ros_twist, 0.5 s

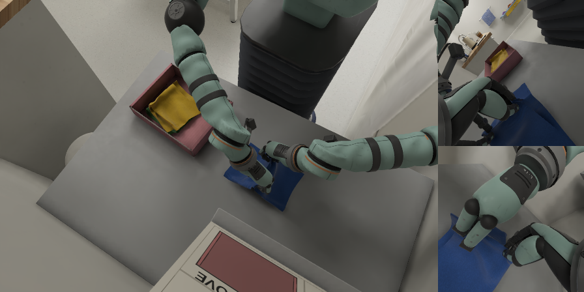R 478 149 869, 0 0 -100, 15 99 0, 0, tips 14 37 102, 18 49 104, 3 49 104. L 400 146 868, 0 0 -100, -6 100 0, 0, tips 13 -37 102, 18 -49 104, 4 -49 104. Base. Camera 674 181 1598, -28 -23 -93, -57 82 -3

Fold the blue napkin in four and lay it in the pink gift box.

right_twist: {linear: {x: -0.005, y: -0.014, z: 0.073}, angular: {x: 0.00, y: 0.00, z: 0.00}}
right_gripper: {position: 0.000}
right_thumb: {thumb_x: 0.000, thumb_y: 0.000, thumb_z: 0.000}
right_index: {index_x: 0.000, index_y: 0.000, index_z: 0.000}
right_middle: {middle_x: 0.000, middle_y: 0.000, middle_z: 0.000}
left_twist: {linear: {x: -0.006, y: -0.014, z: 0.073}, angular: {x: 0.00, y: 0.00, z: 0.00}}
left_gripper: {position: 0.000}
left_thumb: {thumb_x: 0.000, thumb_y: 0.000, thumb_z: 0.000}
left_index: {index_x: 0.000, index_y: 0.000, index_z: 0.000}
left_middle: {middle_x: 0.000, middle_y: 0.000, middle_z: 0.000}
cmd_vel: {linear: {x: 0.000, y: 0.000}, angular: {z: 0.000}}
